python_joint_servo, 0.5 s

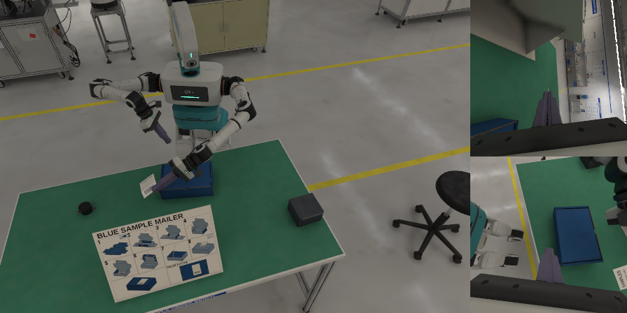R joints 113 38 -90 98 -59 78 -26, 445 -54 189, 1 42 -91, 100 -3 0, 0. L joints 103 18 -115 60 -13 20 30, 731 -37 172, 54 -76 -37, 22 -30 93, 0. Torso joints 255. Base. Camera 1467 401 1182, -69 -8 -72, -11 99 -1
right.servo_j([1.972, 0.655, -1.578, 1.707, -1.028, 1.365, -0.455])
right.gripper.move(0.000)
left.servo_j([1.798, 0.319, -2.005, 1.047, -0.229, 0.349, 0.517])
left.gripper.move(0.000)
torso.move(0.255)
base.move(0.000, 0.000, 0.000)

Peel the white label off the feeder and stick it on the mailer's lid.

right.servo_j([1.972, 0.659, -1.578, 1.710, -1.029, 1.363, -0.456])
right.gripper.move(0.001)
left.servo_j([1.802, 0.317, -2.009, 1.052, -0.229, 0.344, 0.522])
base.move(0.028, 0.002, 0.122)
